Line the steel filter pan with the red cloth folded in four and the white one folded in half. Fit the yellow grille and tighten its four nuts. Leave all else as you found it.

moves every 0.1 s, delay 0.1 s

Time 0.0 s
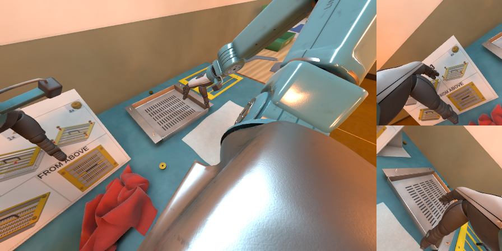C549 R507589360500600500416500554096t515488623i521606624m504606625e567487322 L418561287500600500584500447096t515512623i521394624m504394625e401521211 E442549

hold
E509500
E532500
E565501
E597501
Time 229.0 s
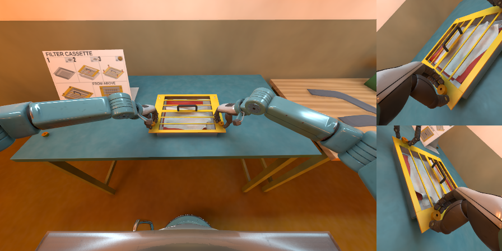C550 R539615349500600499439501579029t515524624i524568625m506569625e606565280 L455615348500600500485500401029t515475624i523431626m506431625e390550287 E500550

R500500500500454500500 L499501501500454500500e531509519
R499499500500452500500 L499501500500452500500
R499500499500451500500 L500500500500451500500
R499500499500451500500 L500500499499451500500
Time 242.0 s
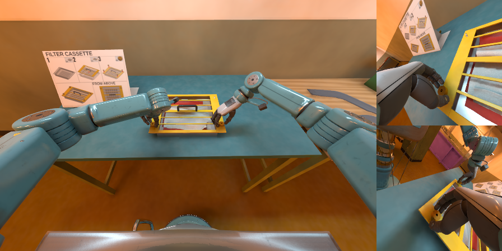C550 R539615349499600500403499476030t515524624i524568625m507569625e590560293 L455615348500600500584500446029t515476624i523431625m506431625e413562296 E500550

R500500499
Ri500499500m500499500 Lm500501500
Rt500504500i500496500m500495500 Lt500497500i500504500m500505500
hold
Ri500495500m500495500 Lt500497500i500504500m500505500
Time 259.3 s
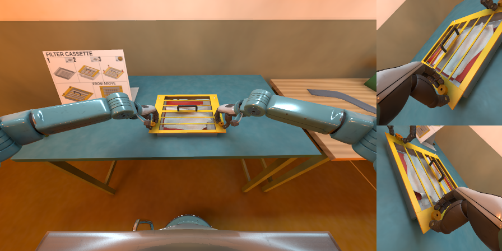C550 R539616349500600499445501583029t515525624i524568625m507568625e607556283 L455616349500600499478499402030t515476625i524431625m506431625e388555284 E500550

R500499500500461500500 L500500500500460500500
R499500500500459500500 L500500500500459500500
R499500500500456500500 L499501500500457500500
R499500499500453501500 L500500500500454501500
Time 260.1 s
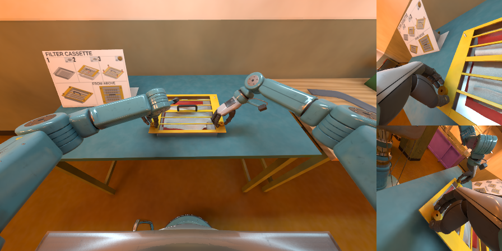C550 R539615348499600500403499477029t515525624i524568625m507568625e591558293 L454615348501600500584499446030t515476625i524431625m506431625e413564295 E500550

hold
hold
Rt500504500i499495500m500495500 Lt500494499i500504500m500504500
hold
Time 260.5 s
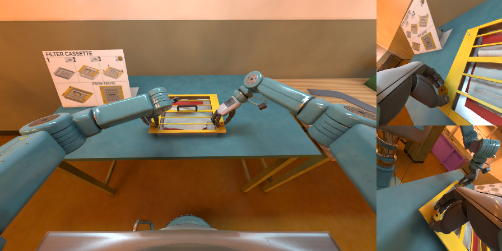C550 R539615349499600500403499475028t515525624i524568625m507568625e589557294 L454615348500600500585500448029t515476625i524431625m506431625e415565295 E500550

Rt500504500i500495500m500495500 Lt500494500i500504500m500504500
Rt500499500i500495500m500495500 Lt501500500i500504500m500504500
Ri500495500m500499500 Lt500501500i500504500m500504500
Rt500504499i500498499m500499499 Li500504500m500504500
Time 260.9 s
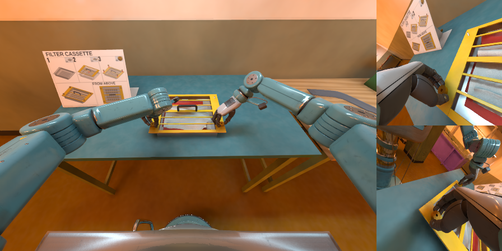C550 R539615349499600500403499475021t515527624i524563626m507563626e589557294 L455615348500600500585500447021t515473625i524437625m506436625e415565296 E500550

Rt501513497i499496498m499496498 Li500502500m500504500
Rt502519495i499494497m499493497 Li500499500m500504500
Rt501514497i499494498m499494498 Lt500496500i500501500m500501500
Ri499493498 Lt501488497i499505498m500503498
Rt501513496 Lt502483496i499508498m500505497
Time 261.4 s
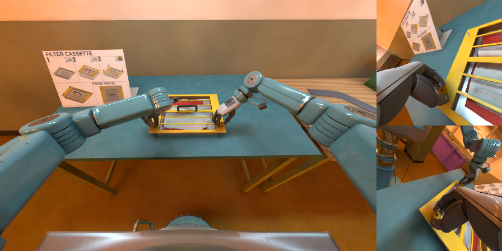C550 R539615349499600500403499475018t515529624i524562625m506562625e589557294 L454615348500600500585500447020t515474625i524438625m506440626e414565296 E500550

Rt501514496m500494497 Lt501487496i499506498
R500500500500510499500m500493497 L500500500500510500500t501486496i499506498m500506497
R500501501500530499500t502515496i498492498e529497485 L500500501500529500500
R500501500500543500500 L500500501500543500500
R500500500500545501500t502516495 L500500500500545500500t501486496i499507498e462487485
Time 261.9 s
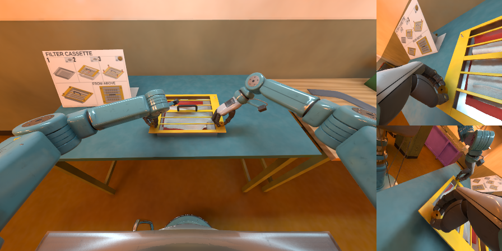C550 R539615349501600500400501495018t515529624i524562625m506562625e595557291 L455615348500600500573500432017t515472624i524439625m506440624e410564294 E500550

R501501501500543500500t502518494i499491497m500492497 L500500500500543500500t501484495m500507497
R501501501500540500500 L500500500500540500500t501482495i498509498m500508497
R500501500500538501500i498490497 L500500500500538500500t501481494i498509497
R500501500500538501500 L500500500500538500500i498510497
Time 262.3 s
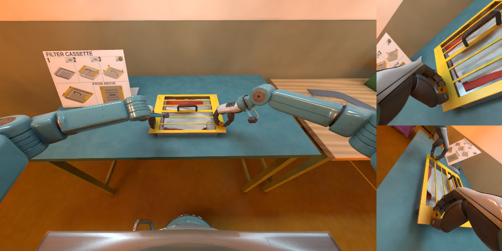C550 R539616349501600500416501555017t515530624i524562625m506562625e606554285 L455616349500600500519500402016t516471624i525439625m506440625e396560288 E500550

R500501500499539500500 L500500500499539499500m499509496e481487489
R501501501500541500500 L500501500499540499500
R501500501500541500500 L500501499499540500500e491483497
R501500501500540500500 L500500499500538500500
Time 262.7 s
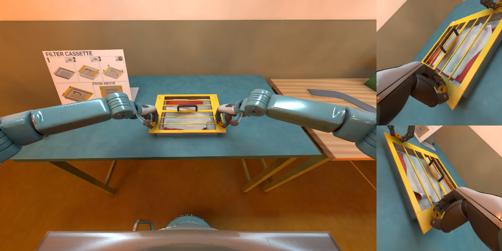C550 R539615349500600499459501591018t515529624i524562625m507562625e607554283 L455615348500600500462500408016t516471624i525439625m506440625e388555283 E500550

R501500501500538500500 L499500500500537500500
R501500501501537500500 L499500500499537500500
R501500501500537500500 L499501500499537500500
R501500501500539500500 L500500500499538500500e516517508
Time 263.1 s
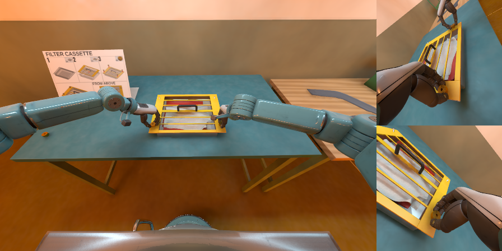C550 R539615349500600500514500599018t515529624i524562625m507562625e600559288 L455615349499600500419500442016t516470624i525438626m506440625e388551284 E500550

R501501501500544499500 L499500500499543500500
R501500501500545499500 L499500499499545500500t500483495i497511496
R501500500499530500500 L500500499500531500500
hold
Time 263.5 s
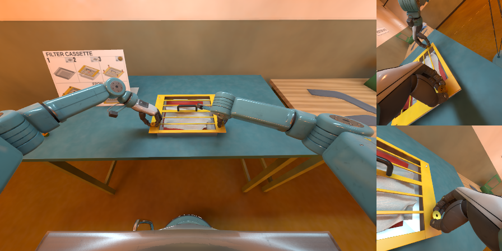C550 R539616349500600500569500573018t515528624i523561625m506561625e586564294 L455616349500600500400500498016t516470624i524438626m506440625e398557290 E500550

R501500500500502500500
hold
L499500500499500500500
hold
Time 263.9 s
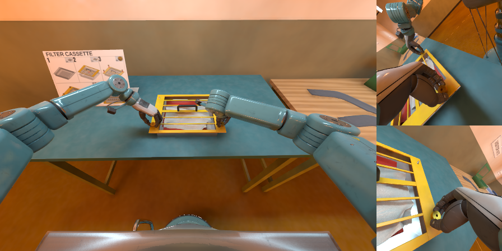C550 R539616349499600500576500565018t515528624i523561625m506561625e583565294 L455616348500600501400500509016t516471624i524438625m506440625e400558291 E500550

hold
R501500500500497500500t502515496i499494498m500495498 L499500499500498501500t500487496i499508497m500507497
R501500500500496500500t501505499i500498499m500498499 L499500500500496501500t500496499i500503499m500502499
R501500500499495500500t500499500i500501500m500501500 L499500500499495501500t500501500i500499500m500499500
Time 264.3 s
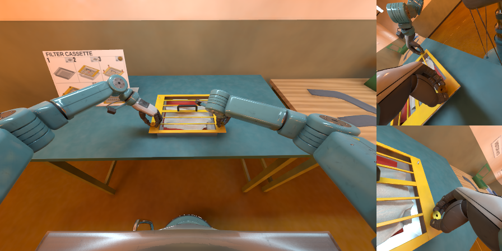C550 R539616349500600501575500566018t515528624i523561625m507561625e583565294 L455616348501600501400501508016t516471624i524438625m506440625e400558291 E500550

R501500501499492500500t500499500i500501500 L499500500499492500500t500501500i499499500m500499500
R500501501500476500500t500499500i500502500m500502500e521491494 L499500500500476501500t500502500i499498500m500499500
R500501500500460500500t499499500i500502500m500503500 L499501500500460501500t500502500i499498500m500498500
R500500499500455500500t499497499i500504500m500504500 L500500500500456500500t500504500i500496500m500494500
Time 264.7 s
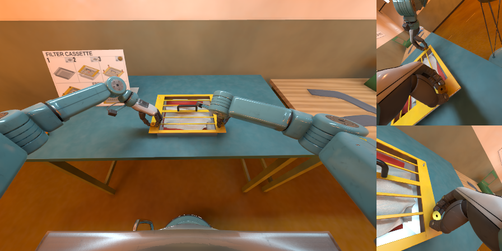C550 R540616349500600500562500578022t515525624i524562625m507562625e588563293 L455616348499600500400499490021t515472624i524435626m506437625e396557289 E500550

R500500500500458500500 L501500500500459499500t500502500i500496499m500494499
R499500500500460500500t500499500i500504500m500503500 L501500500500461499500
R499500500500461501500t500501500e524487487 L500500499500461499500i500499500m501498500
R500500499500461501500t501502501i500502500m500502501 L500499499500461500500e498507496
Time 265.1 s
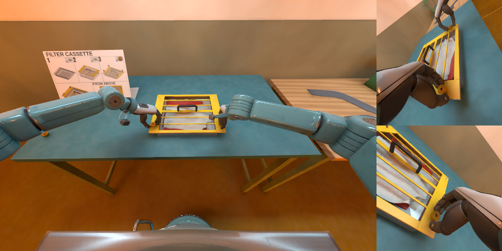C550 R539616349501600500505500600029t514523624i524567625m507567625e601560286 L455616349499600500424499435028t515475624i524431625m506431625e387554283 E500550

R500500500500460501500 L500500500500460500500
R500500500499460500500m500501500e509485497 L500500502501459500500m500501500
R500500500500460500500 L500499502501459500500
R500499500500462500500 L500499501501461500500
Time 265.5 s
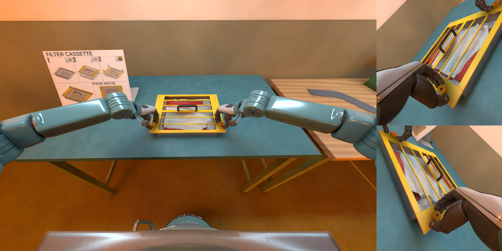C550 R539616349500600499449501586029t515525625i524569625m507569625e607554283 L455616348500600499473499404029t515475624i524431625m507431625e389558283 E500550

R500500500500463500500 L500500500500462500500
R500500500500461501500 L500501500500461500500e527508516
R499500499500457501500 L500501501500458500500
R499499500500454500500 L500500501500456500500
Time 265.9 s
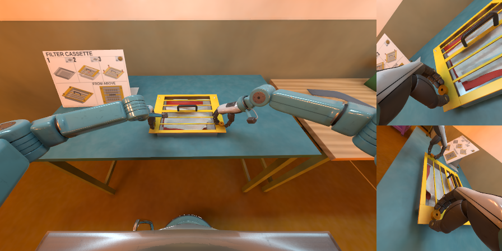C550 R540616349500600500411501546029t515525625i524569625m507569625e605553285 L455616348500600500530500405028t515475624i524431625m507431625e398563288 E500550

R499500500500452500500 L499500500500453500500
R499500499500458500500 L499500499500458501500e537507513
R499500499500476500500 L500500499499476501500
hold
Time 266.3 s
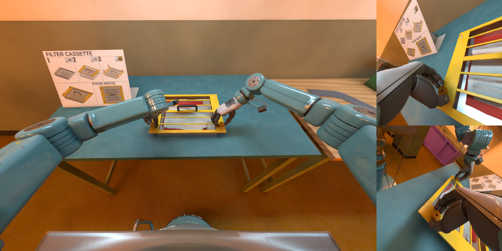C550 R539616349500600499402499482029t515525625i524569625m507569625e591557293 L454616348500600500582500442029t515475624i524431625m507431625e413567294 E500550

hold
hold
Rt500505500i500496500m500496500 L500501500t500496500i500505500m500504500
Rt500506500i500495500
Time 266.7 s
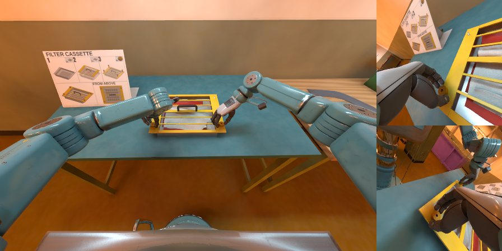C550 R539616349500600500403500475029t515525625i524568625m507569625e589556295 L455616348500600500585500448028t515475624i524431625m507431625e415567295 E500550

Rt500506500i500495500m500496500 Lt500501500i500506500m500504500
Rt500501500i500495500m500495500 Li500506500m500504500
Ri500499500 Li500506500m500504500
Rt500504499i500498500m499500500 Li500506500m500504500
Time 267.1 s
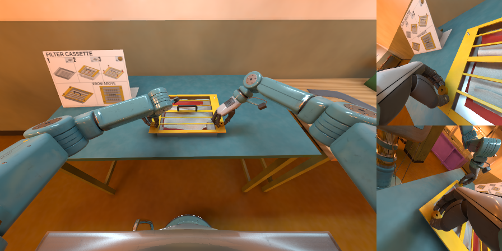C550 R539616349500600500403500476020t515528625i524564626m507563625e589556295 L454616348500600500585500447022t515475624i524438626m507437625e415567295 E500550

Rt501513497i499495499m500498499 Li500500499m500504500
Rt501518495i499493498m500495498 Lm500504500
Ri499492497m500494497 Lm500505500
Rt501516495i499491497m499493497 Lt500494499i499506499m500502499
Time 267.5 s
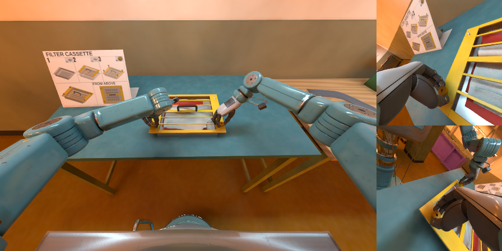C550 R539616349500600500403500476018t515530625i524563626m507563625e589556295 L454616348500600500585500447021t515476624i524439625m507441626e415567295 E500550

Rt502517495 Lt501487497i499509498m499504497
Rm500494498 Lt502481495i498511497m499507496
R500500500500508500500t502519494i498490497m500493497 L501500500500508500500
R500500500500527500500e528497486 L501500501500528500500t502488498i498509498m500505498
R500500500501542500500t502520493 L501500501500543500500
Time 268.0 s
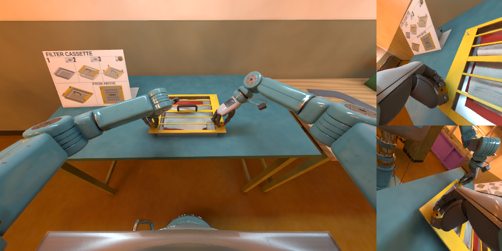C550 R539616349500600499402500480017t515530625i525563625m506562625e590556294 L454616348500600500583500444017t515473624i524440625m506442625e414567294 E500550

R500500500501545500500t502521493 L501500500500545499500t502486497i499510497m500506498
R500500501500543501500t503521493i497489496m500492497 L501500500500542499500e464488484
R500500501500541501500 L501500499500540500500t501488497i499509497m500505498
R500500501500539501500 L501501499500538500500t501486496i498510496m500506497
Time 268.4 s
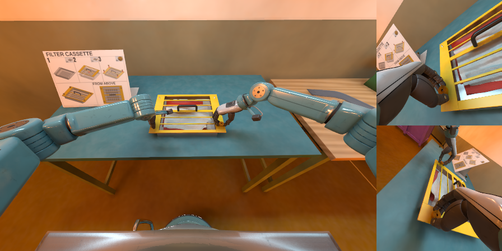C550 R539616349501600500409501540017t514531624i524563625m506562625e604553286 L455616349500600500534500406017t515473624i524440626m506441625e399563289 E500550

R500500501500538501500 L501501499500538499500t501485496i497511496
R500500501500539501500 L500501499499539499500t502483495i497513495m499508496
R501500501500541500500 L500501499499540500500e485485492
R501500501500541500500 L500501498499540500500
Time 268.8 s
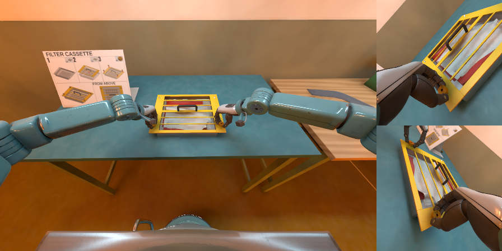C550 R539616349500600500444500583017t515531624i524563625m506562625e608551284 L455616349500600500478500403016t515472624i524440626m506441625e389559283 E500550

R501500501500540500500 L499501498499539500500e495484501
R501500501500539500500 L499501499499538500500
R501500501501539500500 L498501500500538500500
R501500501501539500500 L498501500500538500500
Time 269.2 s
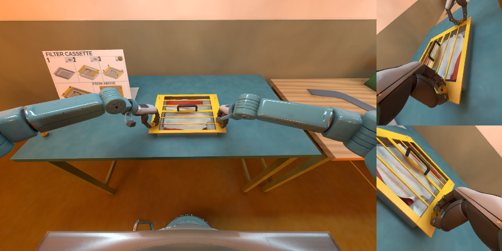C550 R539616349500600499500501600017t515531625i524563625m506562625e602556287 L455615348500600500428500431016t515472624i524440626m506441625e387553283 E500550

R501500501500540500500 L499501500499540500500
R501500502499545500500e463508517 L498501500499545501500
R501500501499545499500 L498500499499545500500
R501500501500529499500 L498500499499528500500
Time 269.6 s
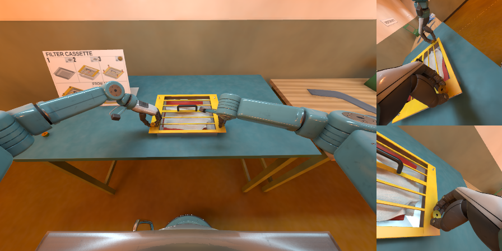C550 R539616349499600500557501582017t515530625i524563625m506562625e590561293 L455616349500600501401500484016t516472624i524439626m506441625e394556288 E500550

L498500500499510500500
hold
hold
R501500501500498500500t502515496i499493498m500495498 L498500500500498501500t500489497i498510497m500505498
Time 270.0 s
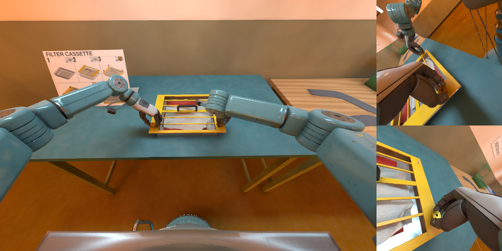C550 R539616349500600500576500565017t515530625i523562625m506562625e583562295 L455616348501600500400501509016t516472624i524439626m506441625e400557292 E500550

R501500501500496500500t501505499i500498499m500499499 L498500500500496501500t500497499i499503499m500501499
R501500501499495500500t500499500i500501500m500501500 L498500500499495501500t500501500i500499500m500499500
R501500501499492500500t500499500i500502500m500502500 L498501500499492501500t500501500i500499500m500499500
R501500501500476500500t500499500i500502500m500502500 L498501501499476501500t500502500i500499500m500499500
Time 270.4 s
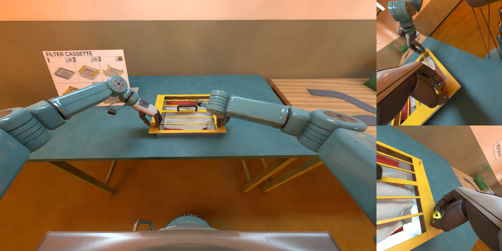C550 R539616349500600500573500568020t515528625i524563625m506562625e584562295 L455615348501600501400500505019t515473624i524438626m506439625e399557291 E500550

R500501500500460500500t500499499i500503500m500503500e534489487 L498501500499460500500t500503500i500498500m500498500
R500501499500455500500t499496499i500504500m500504500 L499500500500455500500t500505500i499494499m500493499
R500500500500458500500t499497499m500504500 L500500500500458500500t500502500i499493498m500493499
R500501500500460500500 L500500500500460499500t500500501e488498490
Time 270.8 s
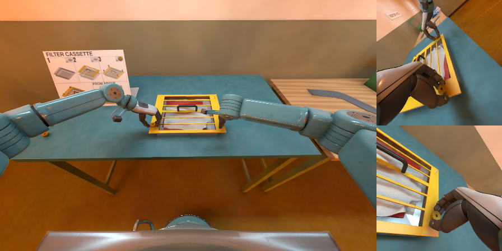C550 R540616349500600500534500594026t515525625i524567625m507566625e595559291 L455616349499600500409499459025t515476624i525434626m506436625e390555285 E500550

R500501500499460501500t500501500m500502501 L500500500500461499500i500499500m500498501
R500500499499461501500 L500500500500461500500t500499500
R500499500500461501500e514485493 L500499501500461500500
R499500500500461500500 L500499501501461499500i500501500m500501500
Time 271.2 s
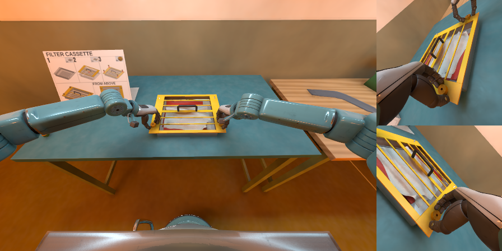C550 R539616349500600499476501597030t515524624i524568625m507569625e605555285 L455616348499600500446499416030t515476625i524430625m506430626e387555282 E500550

R500499500500462500500e503485501 L500500501501461500500
R500500500500463500500 L500500501500462500500
R501500501500464501500 L500500501500463500500
R500500501500463501500 L500501500500462500500
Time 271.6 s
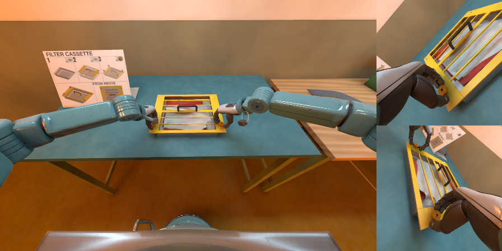C550 R539616349501600500428501570029t515525624i524568625m507569626e607549285 L455616349500600500500500400029t515475624i524431625m506431626e392560285 E500550

R499499500501460500500e484520508 L500500500500460500500e529508517
R499500499500457500500 L500500500500458500500
R499501498500453500500 L500500501500455501500
R499500499500454500500 L500500500500455501500
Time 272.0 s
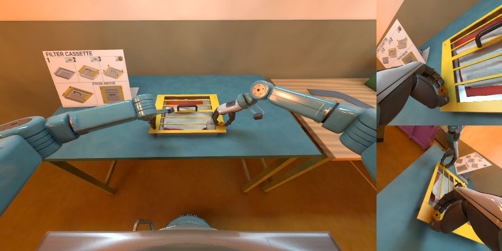C550 R539616349500600500402500519029t515525624i524568625m507569626e601556288 L455616348501600500555500417029t515476624i524431625m506431626e404564291 E500550

R499500499500470500500 L500500499500471500500
R500499500 L500500499500489500500
hold
L500500500
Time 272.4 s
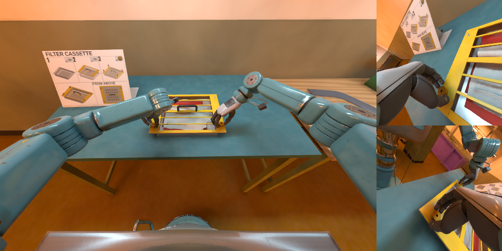C550 R539616348499600500403499475029t515525624i524568625m507569626e589557294 L455615348500600501585500448030t515476624i524431625m506431626e415567295 E500550

R500501500500500500500t500503500i500498500m500497500 Lt500498500i500503500m500504500
Rt500505500i500496500m500494500 Lt500496500i500505500m500506500
R500500500i500496500 Lt500496500m500506500
Rt500501500i500496500m500494500 Lt500501500i500505500m500506499
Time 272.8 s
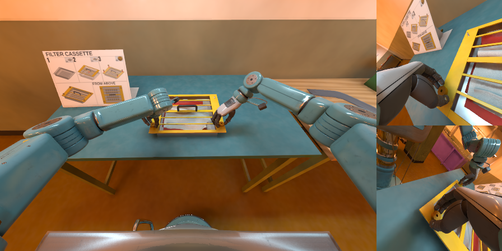C550 R539616348499600500403499475025t515527624i524567625m507566626e589557294 L455616348500600500585500447026t515475624i524433625m506434626e415567295 E500550

Rt500499500i500496500m500497500 Li500505500m500506500
Ri500496500m500499499 Li500505500m500505500
Ri500495500 Li500505500m500499500
Rt500502500i499500500m500498499 Li500505500
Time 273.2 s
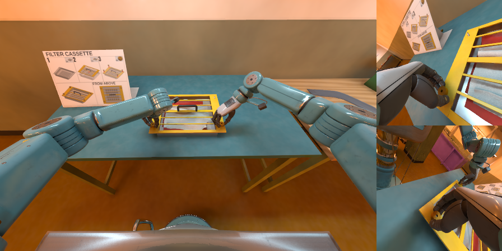C550 R539615348499600500403499475021t515527625i524562625m507563626e589557294 L455615348500600501585500447021t515476624i524439625m506440626e415567295 E500550

Rt501509498i499498499m500494499 Li500505500m500499499
Rt501515496i499495497m499492497 Lt501492499i499503499m500505499
Rt501515496i499493498m499492497 Lt501487498i498505498m500508498
Rt501513496 Lt501487497i498505497
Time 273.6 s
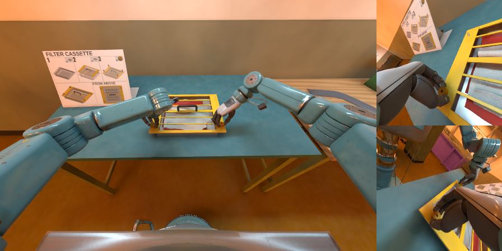C550 R539616348500600500403499475018t515529624i523561625m507562626e589557294 L454615348500600501585500447019t515476624i524442626m506440625e415567295 E500550

R500500500500503500500 L500501500499504500500t501486497i499507497m500507497
R501500501500521499500 L500501500499521500500e481492496
R501500501500540499500 L500500500500539500500
R501500501501546500500t500513497m500492497 L500500500500546500500t500485496m499508497
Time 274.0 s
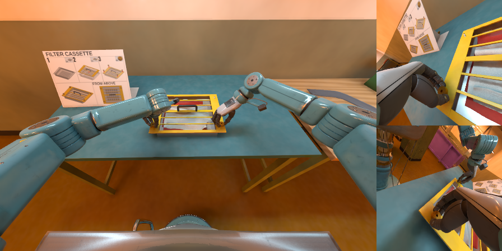C550 R539616348500600500401500487017t516529624i524561625m506562625e593557293 L455616348500600500578500437017t516474624i524442625m507441625e412566294 E500550

R501500501501544501500t500515495i499492497m500491496e530490481 L500501500500544500500t500483495i498508497m499509496
R501500501500542501500t500517495m500490496 L500501500500541500500t500481494i498509496m499510495
R501501500500539500500t501518495i499491497 L499500500500539499500
R501501500500538500500e509498493 L499500500500538499500e475488486
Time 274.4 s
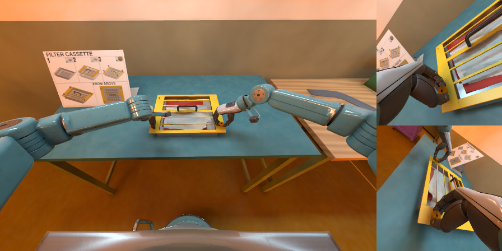C550 R539616349500600500413500550017t515529624i524561625m507562625e605554285 L455616349499600500524500403016t516473624i524442625m506441625e397562288 E500550

R501501500500539500500 L499500499500538500500t499482495
R501501500500540500500 L499500499500540500500
R501500500500541500500 L499501499500541500500e488485494
R501500500500540500500 L498501500500539500500
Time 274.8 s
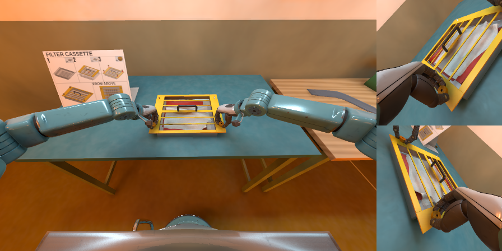C550 R539616349500600500453500588017t515529624i525560625m507562625e607555283 L455616348500600500468500405016t517472624i525441625m506441625e388557283 E500550

R501500500500538500500 L498501500499537500500
R501500500500538500500 L497501500499537500500
R501500500500538500500t501516495i498493497m499491496 L497501500500538500500t498483495
R501500500500539500500t501514496i498494498m499492497e473507515 L498500500500539500500
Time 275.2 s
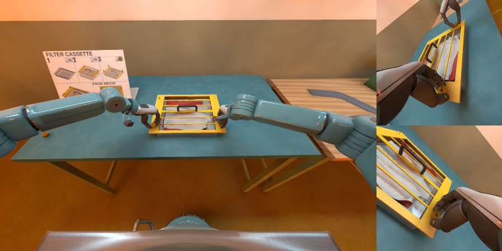C550 R539616349500600500509500600017t515529624i525560625m507562625e600560287 L455616348499600500422499437016t517472624i525441625m506440625e388553284 E500550

R501500500500543499500t500512496i498495498 L498500501500542500500
R501500500500547499500 L498501501500547500500
R501500500500535500500m500493497 L498500500500536499500
R501500499500516500500t502513496 L498500501500517499500t496484495i497511497
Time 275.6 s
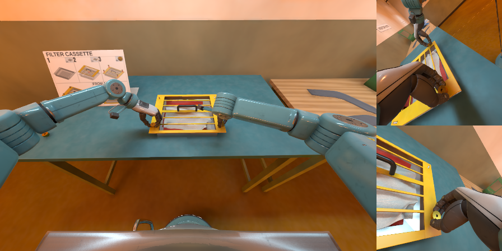C550 R539616349499600500566500575018t514529624i524560625m507562625e587564293 L456616348500600500400500494016t517472624i525440625m506440625e396556290 E500550

Rt504514496 L498500501
R501500499t504516496i499494499m499491497
Ri499494498
R501500500499498499500t501507499i499497499m500496499 Lt496483495i498512496m500512495
